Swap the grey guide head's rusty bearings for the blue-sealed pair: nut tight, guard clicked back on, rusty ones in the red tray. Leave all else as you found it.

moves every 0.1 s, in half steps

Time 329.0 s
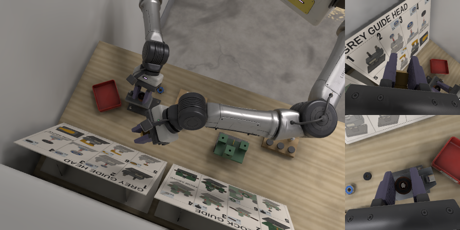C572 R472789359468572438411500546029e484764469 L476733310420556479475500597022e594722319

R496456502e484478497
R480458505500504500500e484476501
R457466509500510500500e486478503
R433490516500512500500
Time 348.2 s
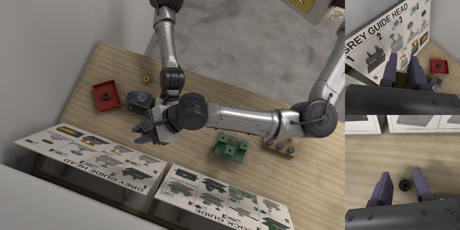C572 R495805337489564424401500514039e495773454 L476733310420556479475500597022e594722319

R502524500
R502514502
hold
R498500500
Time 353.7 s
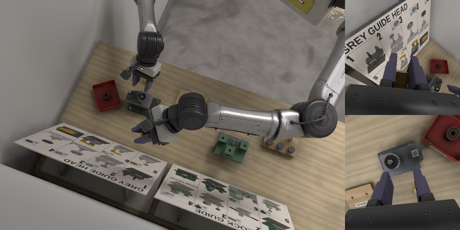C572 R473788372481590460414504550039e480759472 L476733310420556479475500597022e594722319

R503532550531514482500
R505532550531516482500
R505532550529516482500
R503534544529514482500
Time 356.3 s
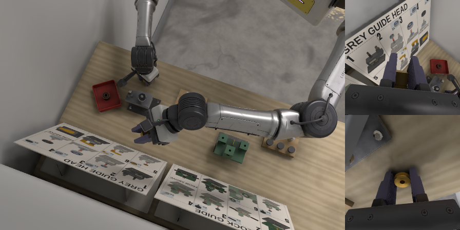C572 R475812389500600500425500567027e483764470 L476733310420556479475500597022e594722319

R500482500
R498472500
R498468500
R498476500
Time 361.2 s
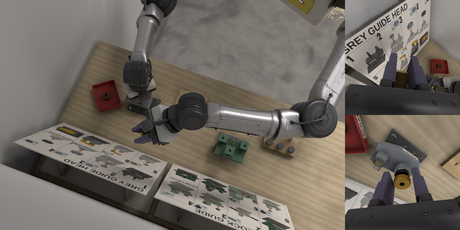C572 R473789363500600500590500543035e488757441 L476733310420556479475500597022e594722319

R500498498500392500500
R500500500500392500500
R500498502500392500500e488484505
R500498500500392500500
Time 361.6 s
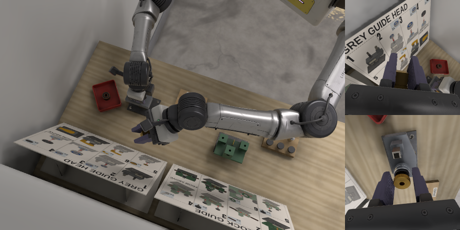C572 R473788362500600500522500598035e485752443 L476733310420556479475500597022e594722319

R500500500500392500500
R500500500500392500500
R500500500500392500500
R500500500500392500500
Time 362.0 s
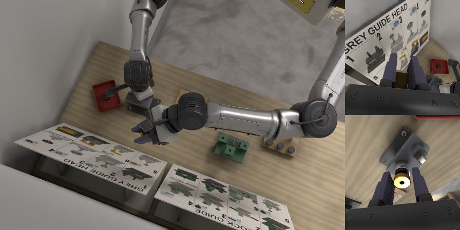C572 R473788362500600500444500583035e482747443 L476733310420556479475500597022e594722319

R500500500500392500500
R500498500500394498500
R500498500500394500500
R500500500500392500500
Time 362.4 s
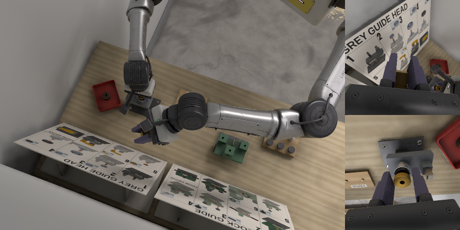C572 R473788362500600500401500517035e480743444 L476733310420556479475500597022e594722319

R500500500500392500500
R498500500500392500500e496490500
R500500500500392500500
R500500500500392500500
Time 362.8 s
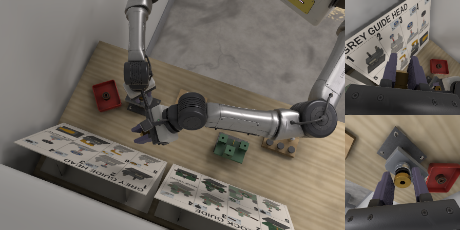C572 R473788362500600500414500449035e478740444 L476733310420556479475500597022e594722319

R500498500500392500500
R500500500500392500500
R500500500500394500500
R500498500500394500500
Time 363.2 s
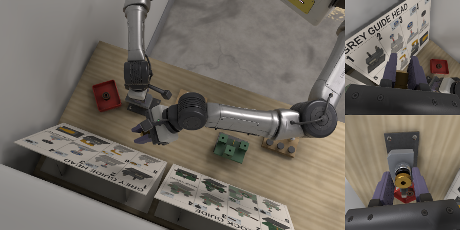C572 R473788362500600500478499402035e477737444 L476733310420556479475500597022e594722319

R500500500502392500500
R500500500502392500500
R500500500500392500500
R500500500500392500500
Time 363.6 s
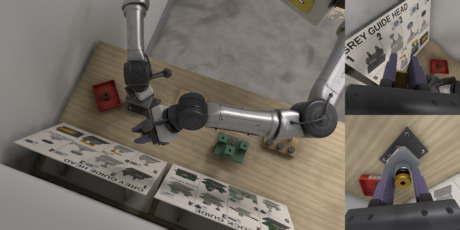C572 R473788362500600500564500423035e476734444 L476733310420556479475500597022e594722319

R500498500500394500500
R500498500500400500500
R500500500500436500500
hold
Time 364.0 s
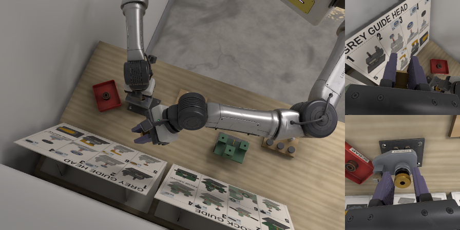C572 R473788362500600500598500479035e476732444 L476733310420556479475500597022e594722319

hold
R500500500500500500465
hold
hold
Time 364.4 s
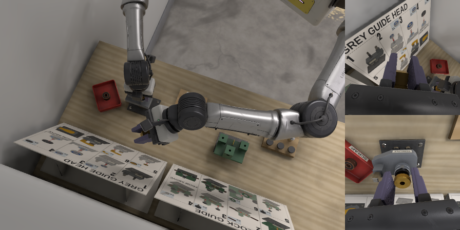C572 R473788362500600500598500481028e476732444 L476733310420556479475500597022e594722319

hold
R500500500
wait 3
R500500500500544500500e502510500
R500500500500588500500
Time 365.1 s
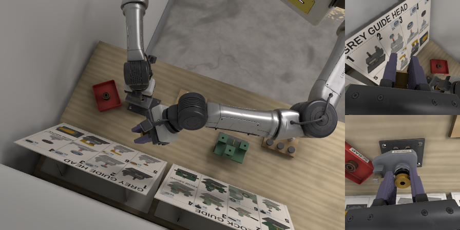C572 R473788362500600500595500468027e476733444 L476733310420556479475500597022e594722319

R500500500500604500500
R500500500500606500500
R498500500500606500500
R498500500500604500500
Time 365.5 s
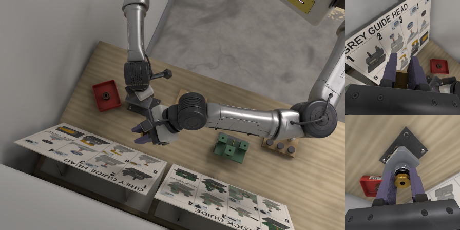C572 R474788362500600500544500410027e477735444 L476733310420556479475500597022e594722319

R498500500500606500500
R498500502500606500500
R498500502500606500500
R498500502500606500500e506518502
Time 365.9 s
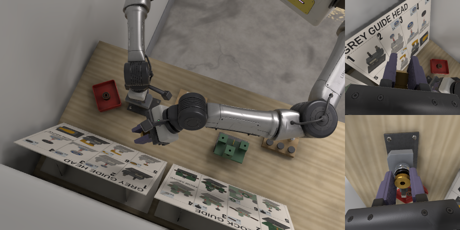C572 R474788362500600500477500403027e477737444 L477733310420556479475500597022e594722319

R498500502500606500500
R498500502500604500500
R498500504500604500500
R498500504500606500500
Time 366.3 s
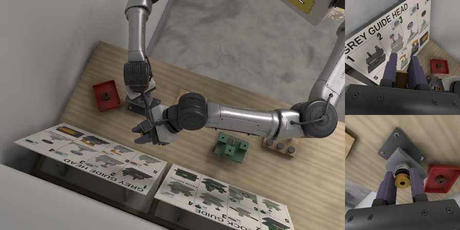C572 R473788362500600500410500456027e479741443 L476733310420556479475500597022e594722319

R500500504500606500500
R500500504500606500500
R500500504500606500500e510522503
R500500504500604500500
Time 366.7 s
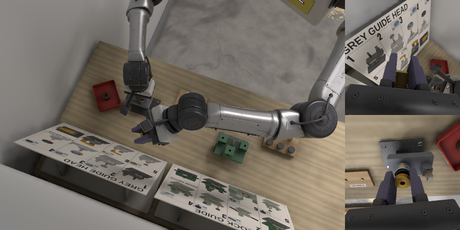C572 R473788362500600500406500534027e480744443 L476733310420556479475500597022e594722319

R502500504500606500500
R502500504500606500500
R502500504502606500500
R502500504502606500500
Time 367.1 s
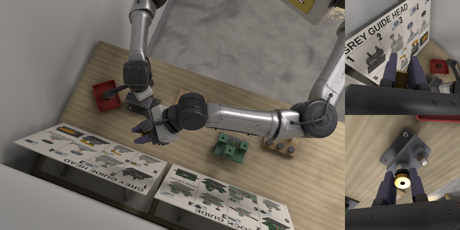C572 R473788362500600500449500586027e482748443 L476733310420556479475500597022e594722319

R502500502500604500500
R502500502500604500500
R502500502500606500500e516526495
R502500502500606500500
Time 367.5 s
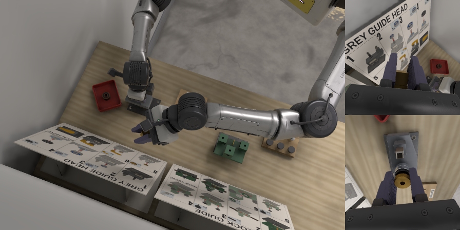C572 R473788362500600500535500594027e485752443 L476733310420556479475500597022e594722319

R502500502500604498500
R502500500500606498500
R502500500500606500500
R502500500500598500510
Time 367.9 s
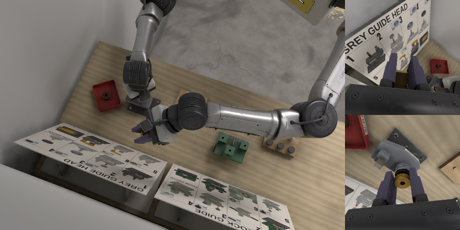C572 R473788362500600500591500541027e489757441 L476733310420556479475500597022e594722319

R500500500500562500509
hold
hold
R502500500500492500500
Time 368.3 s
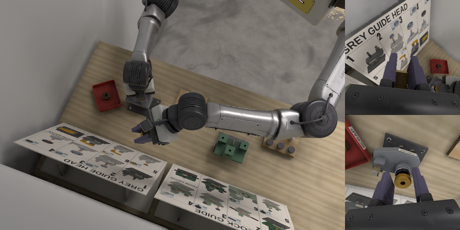C572 R473788362500600500599500515036e490758441 L476733310420556479475500597022e594722319

R502500500500456500500
R500500500500416500500
R498500500500398500500
R498498500500396500500
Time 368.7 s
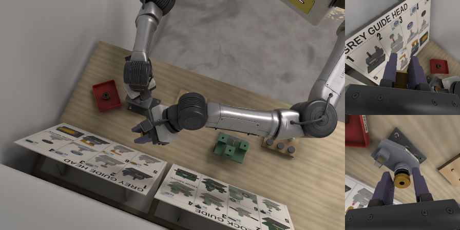C572 R473788362500600500578500562036e487755442 L476733310420556479475500597022e594722319

R500500500500394500500e488484503
R500500500500394500500
R500500500502396500500
R500498500500396500500
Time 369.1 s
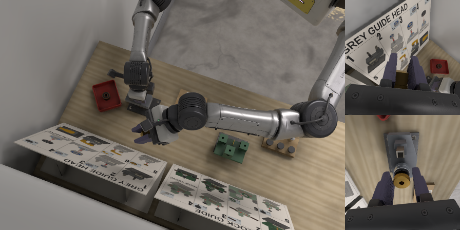C572 R473788362500600500511500599036e484751443 L476733310420556479475500597022e594722319

R500498500500394500500
R500500500500394500500
R500500500500394500500
R500500500500396500500
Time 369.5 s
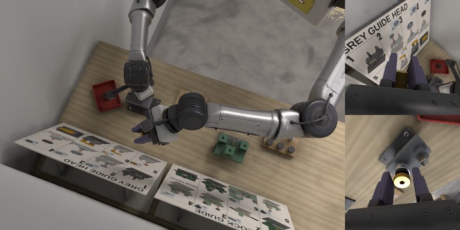C572 R473788362500600500437500578036e481746444 L476733310420556479475500597022e594722319

R500500500500396500500
R500500500500394500500
R500498500500394500500
R500500500500396500500e494488500
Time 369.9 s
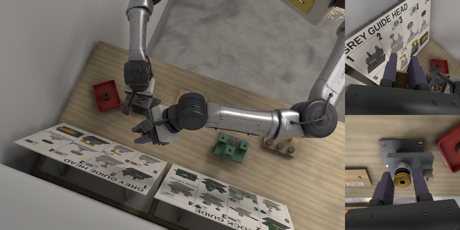C572 R473788362500600500400500510036e479742444 L476733310420556479475500597022e594722319

R498500500500396500500
R500500500502394500500
R500500500500394500500
R500500500500394498500
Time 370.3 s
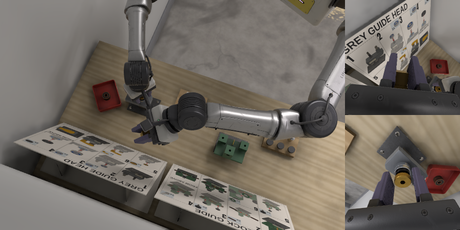C572 R473788362500600500423500436036e478739444 L476733310420556479475500597022e594722319

R500500502500396500500
R500498500500396500500
R500498498500394500500
R500500500500394500500
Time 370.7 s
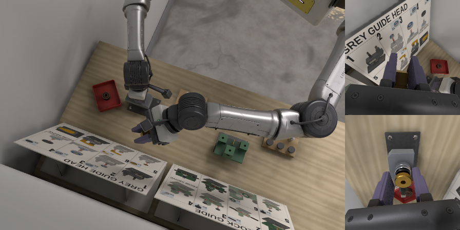C572 R473788362500600500491500400036e477736444 L476733310420556479475500597022e594722319

R500500500500396500500e498494500
R500500500500394500500
R500500500500394500500
R500500500500394500500
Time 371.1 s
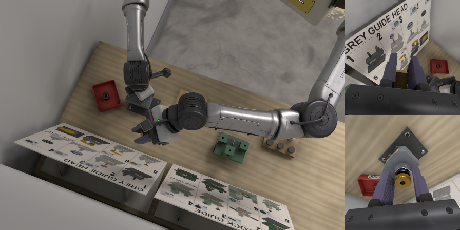C572 R473788362500600500565500424036e476734444 L476733310420556479475500597022e594722319

R500500500500396500500
R500500500500402500500
R500500500500438500500
hold
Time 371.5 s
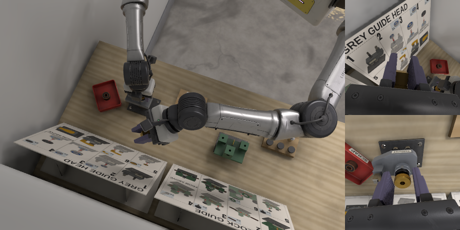C572 R473788362500600500598500479036e476732444 L476733310420556479475500597022e594722319

hold
R500500500500500500465
hold
hold
hold
